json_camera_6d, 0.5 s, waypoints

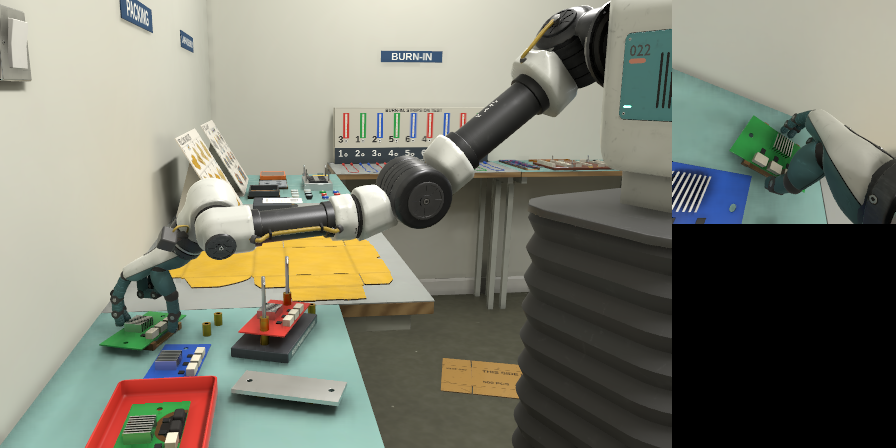R -303 155 936, -6 97 24, -97 -11 21, 73, tips 15 3 124, 23 91 125, 6 90 125, -10 40 66, -21 39 59. Base. Camera 1190, 0 -97 -22
{"arm": {"position": [-0.303, 0.155, 0.936], "rotation": [-0.235, 0.223, -0.946, -0.970, -0.112, 0.215], "gripper": 0.073, "thumb": [0.015, 0.003, 0.124], "index": [0.023, 0.091, 0.125], "middle": [0.006, 0.090, 0.125], "ring": [-0.010, 0.040, 0.066], "little": [-0.021, 0.039, 0.059]}, "base": [0.000, 0.000, 0.000]}

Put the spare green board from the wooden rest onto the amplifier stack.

{"arm": {"position": [-0.304, 0.154, 0.936], "rotation": [-0.235, 0.223, -0.946, -0.970, -0.113, 0.215], "gripper": 0.051, "thumb": [0.015, 0.015, 0.124], "index": [0.023, 0.080, 0.125], "middle": [0.006, 0.078, 0.125], "ring": [-0.010, 0.040, 0.066], "little": [-0.021, 0.039, 0.059]}, "base": [0.000, 0.000, 0.000]}
